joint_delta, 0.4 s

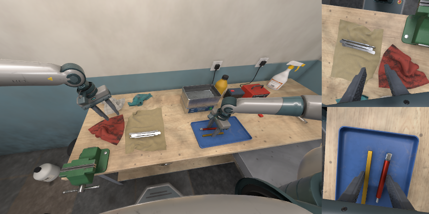R joints 83 69 -114 118 72 -64 -37, 449 -405 920, -1 1 -100, 100 1 -1, 57. L joints 113 47 -122 119 -78 59 84, 524 203 1112, 0 -21 -98, -35 92 -20, 49. Torso joints 856. Base. Head -8 48. Camera 133 -12 1580, 66 -9 -75, -14 -99 0

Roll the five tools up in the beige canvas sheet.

R500500500500501500499487 B500500500
